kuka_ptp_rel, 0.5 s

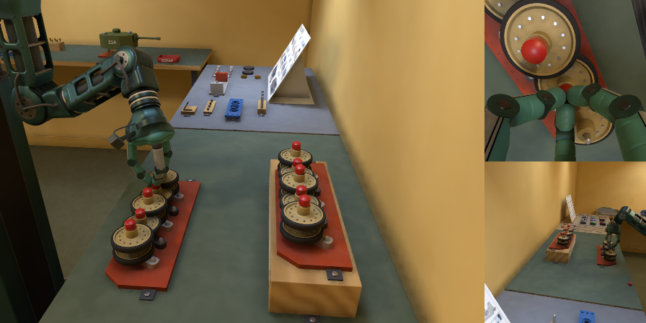R joints 7 -7 127 -29 -89 -140, 354 -89 89, 2 -1 -100, -58 81 -2, 4, tips 0 -9 151, 9 5 153, -10 6 152. Torso joints 725. Base. Camera 598 -785 500, -7 89 -46, 100 9 2

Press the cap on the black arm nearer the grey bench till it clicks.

PTP_REL {A1 0.03, A2 0.49, A3 3.85, A4 0.12, A5 -3.49, A6 -1.87}
GRIP(9.2)
SET_thumb({thumb_x 0.0, thumb_y -6.4, thumb_z 2.0})
SET_index({index_x 12.0, index_y 6.2, index_z 4.8})
SET_middle({middle_x -10.9, middle_y 6.1, middle_z 4.1})
